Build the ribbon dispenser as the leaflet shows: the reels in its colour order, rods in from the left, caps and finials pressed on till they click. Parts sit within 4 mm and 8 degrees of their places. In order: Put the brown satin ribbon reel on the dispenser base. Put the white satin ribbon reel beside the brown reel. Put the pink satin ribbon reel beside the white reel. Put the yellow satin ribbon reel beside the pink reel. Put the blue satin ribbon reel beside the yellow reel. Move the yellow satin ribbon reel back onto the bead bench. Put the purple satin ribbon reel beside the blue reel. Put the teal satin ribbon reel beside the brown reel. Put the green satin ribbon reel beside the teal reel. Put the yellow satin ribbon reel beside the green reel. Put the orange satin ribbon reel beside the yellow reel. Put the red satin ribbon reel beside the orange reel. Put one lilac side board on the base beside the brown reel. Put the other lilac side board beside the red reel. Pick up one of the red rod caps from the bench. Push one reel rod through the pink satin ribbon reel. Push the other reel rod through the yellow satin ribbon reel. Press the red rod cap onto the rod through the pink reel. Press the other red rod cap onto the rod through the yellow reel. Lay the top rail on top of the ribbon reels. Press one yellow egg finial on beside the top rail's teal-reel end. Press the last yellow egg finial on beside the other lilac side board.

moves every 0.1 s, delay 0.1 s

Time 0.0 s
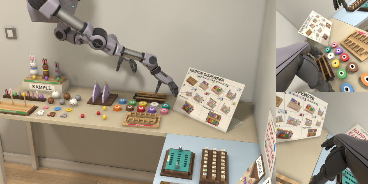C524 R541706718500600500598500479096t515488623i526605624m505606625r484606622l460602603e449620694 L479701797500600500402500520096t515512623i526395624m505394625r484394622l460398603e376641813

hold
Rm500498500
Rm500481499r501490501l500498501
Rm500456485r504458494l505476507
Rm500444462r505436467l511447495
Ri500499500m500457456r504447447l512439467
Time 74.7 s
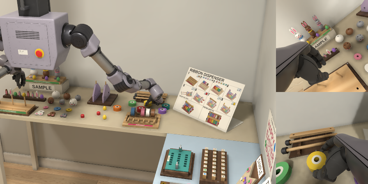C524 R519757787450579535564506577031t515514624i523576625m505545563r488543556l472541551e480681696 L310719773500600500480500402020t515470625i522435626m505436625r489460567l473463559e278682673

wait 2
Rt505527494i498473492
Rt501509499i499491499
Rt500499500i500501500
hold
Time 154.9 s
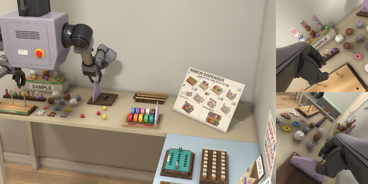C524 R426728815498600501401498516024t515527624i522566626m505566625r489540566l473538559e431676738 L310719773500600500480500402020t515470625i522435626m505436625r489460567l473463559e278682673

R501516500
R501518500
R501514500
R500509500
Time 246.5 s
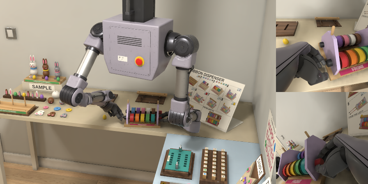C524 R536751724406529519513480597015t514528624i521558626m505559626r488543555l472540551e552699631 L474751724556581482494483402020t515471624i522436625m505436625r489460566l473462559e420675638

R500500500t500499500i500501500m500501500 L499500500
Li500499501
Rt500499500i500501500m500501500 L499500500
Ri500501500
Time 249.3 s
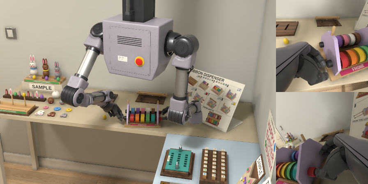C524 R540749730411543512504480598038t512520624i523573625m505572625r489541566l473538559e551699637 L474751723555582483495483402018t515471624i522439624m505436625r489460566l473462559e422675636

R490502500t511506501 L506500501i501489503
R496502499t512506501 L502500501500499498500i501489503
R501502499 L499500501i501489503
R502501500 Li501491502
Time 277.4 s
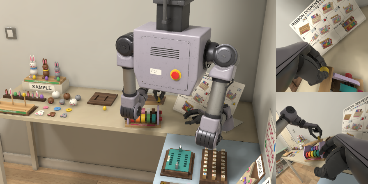C524 R567726674409540508499480598036t515521624i523573626m505572625r489540566l473538559e577695576 L532722734499600500422500438013t516468624i521441625m505440625r488457556l472460551e492699648

hold
hold
L500503500
L500507500
L499509499
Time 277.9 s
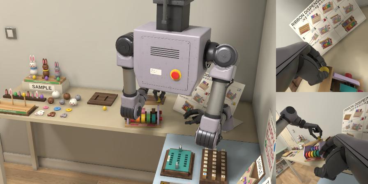C524 R567726674409540508499480598036t515521624i523573626m505572625r489540566l473538559e577695576 L532723734499600500422500438013t516469624i521441625m505440625r488457556l472460551e492699648

L498509499
L497511498
L498512498
L498512497t503469486
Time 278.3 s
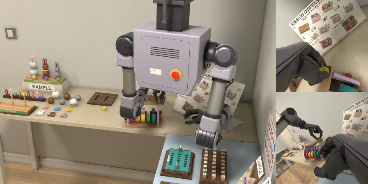C524 R567726674409540508499480598036t515521624i523573626m505572625r489540566l473538559e577695576 L532724735500600501422501438013t516469624i521441625m505440624r488457556l472460551e491699647

hold
hold
L499506498
L500500499
L500497500
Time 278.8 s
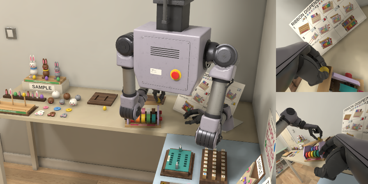C524 R567726674409540508499480598036t515521624i523573626m505572625r489540566l473538559e577695576 L532724734500600501422500438013t516469623i521441625m505440624r488457556l472460551e491699647

L500495500
hold
L500497500
hold
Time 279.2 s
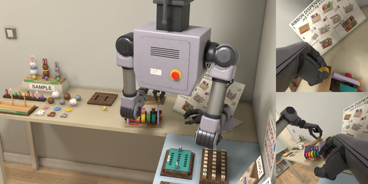C524 R567726674409540508499480598036t515521624i523573626m505572625r489540566l473538559e577695576 L532723734500600500422500438013t515469623i521442625m505440625r488457556l472460551e492699648

hold
L500499501
Lt503473490i499515494m500514493
L500501501t501487496i499507497m500507497
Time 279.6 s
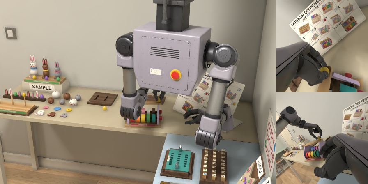C524 R567726673409540508499480598036t515521624i523573626m505572625r489540566l473538559e577695576 L532723734500600500422500438013t515468623i521442625m505440625r488457556l472460551e492699648

L500504500t500501500i500499500m500499500
L500504500
Li500499500m500499500
Lt500500499i500499500m500499500
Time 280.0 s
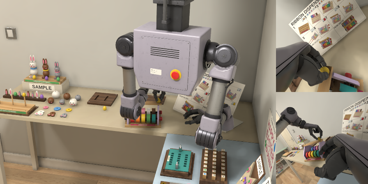C524 R567726674409540508499480598036t515521624i523573626m505572625r489540566l473538559e577695576 L532724734500600500422500438016t515470624i522440625m505439625r488457556l472460551e492699647

Lt500501500i500498500m500498500
L498492501t500505500i501493500m500493500r500501502l500501501
L494481502t500510501i501487500m500488500r500501505l500501504
L480483509500499500500t500508501i501490500m500491500r500503507l501503505
L462496517500498500500t500504500r500502507l501502506
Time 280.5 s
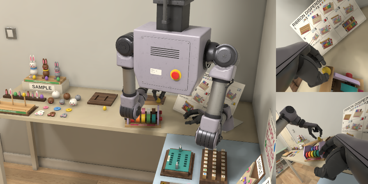C524 R567726673409540508499480598036t515521624i523573626m505572625r489540566l473538559e577695576 L531720735500600500422500438027t515475624i522433625m505432625r488458558l472461552e491699649

L450507522500497500500r500501505l500501505
L447512523500497500500t500499500r500500503
L448514523500497500500
L449516523500497499500r500500501l500500501
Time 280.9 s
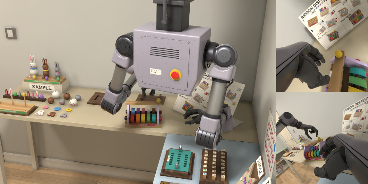C524 R567726674409540508499480598036t515521624i523573626m505572625r489540566l473538559e577695576 L513721743499600500424499435036t515479624i523428625m505427625r489460565l473463558e463693657

L451517522500497499500
L451518522500497500500
L452519522501497500500
L451519522501497500500
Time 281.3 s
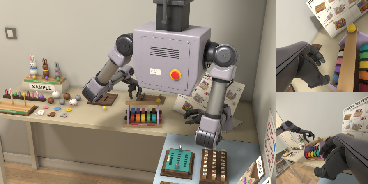C524 R567726674409540508499480598036t515521624i523573626m505572625r489540566l473538559e577695576 L492728752500600499426499432036t515478624i523428625m505427625r489460566l473463559e442680663

L450520522501497500500
L451520522500497500500
L452520522500497500500
L451520522500497501500
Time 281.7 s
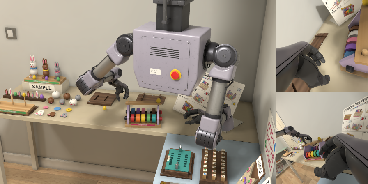C524 R567726673409540508499480598036t515521624i523573626m505572625r489540566l473538559e577695576 L472736761500600499429500429036t515478624i523428625m505427625r489460566l473463559e435673668

L452520522501497501500
L452520522501497501500
L462518517
L475517511500498500500
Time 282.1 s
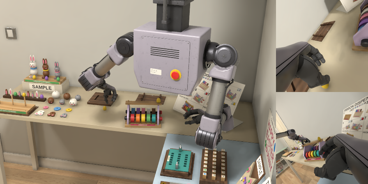C524 R567726673409540508499480598036t515521624i523573626m505572625r489540566l473538559e577695576 L449746771500600500433500426036t515478624i523428625m505427625r489460566l473463559e440670681

L488512505
hold
L499501500
hold
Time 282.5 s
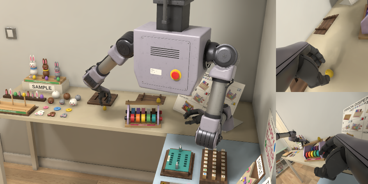C524 R567726674409540508499480598036t515521624i523573626m505572625r489540566l473538559e577695576 L445749773500600500434500425036t515478624i523428625m505427625r489460566l473463559e442670684

L500501500
hold
L500502500
L500509500
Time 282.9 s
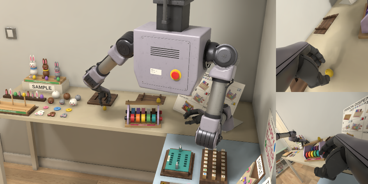C524 R567726674409540508499480598036t515521624i523573626m505572625r489540566l473538559e577695576 L444750773500600500434500425036t515478624i523428625m505427625r489460566l473463559e443670684

L500516500
L501518500
L501515500
hold
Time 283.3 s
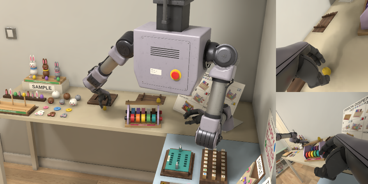C524 R567726674409540508499480598036t515521624i523573626m505572625r489540566l473538559e577695576 L445755773500600500434500425036t515478624i523428625m505427625r489460566l473463559e447671687

hold
L499500500
hold
hold
